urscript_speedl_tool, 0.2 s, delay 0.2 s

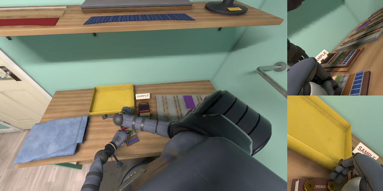R -129 747 388, 6 100 5, 8 -6 100, 28, tips 15 26 124, 24 68 125, 6 69 126, -10 40 66, -21 39 60. L -104 773 248, 29 86 43, -49 51 -70, 0, tips 21 -44 80, 17 -48 125, 6 -44 74, -10 -40 66, -22 -38 60. Base. Head -42 52. Camera 796, 0 79 62, 100 0 0

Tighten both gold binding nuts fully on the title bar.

speedl(in_tool([-0.002, -0.001, -0.001, 0.00, 0.03, -0.64]), a=5) # right
rq_move(180) # right
set_thumb([0.000, 0.000, 0.000]) # right
set_index([0.000, 0.000, 0.000]) # right
set_middle([0.000, 0.000, 0.000]) # right
set_ring([0.000, 0.000, 0.000]) # right
set_little([0.000, 0.000, 0.000]) # right
speedl(in_tool([0.000, 0.000, 0.000, 0.00, 0.00, 0.00]), a=5) # left
rq_move(255) # left
set_thumb([0.000, 0.000, 0.000]) # left
set_index([0.000, 0.000, 0.000]) # left
set_middle([0.000, 0.000, 0.000]) # left
set_ring([0.000, 0.000, 0.000]) # left
set_little([0.000, 0.000, 0.000]) # left
set_base([0.000, 0.000, 0.00])
set_head([0.00, 0.00])
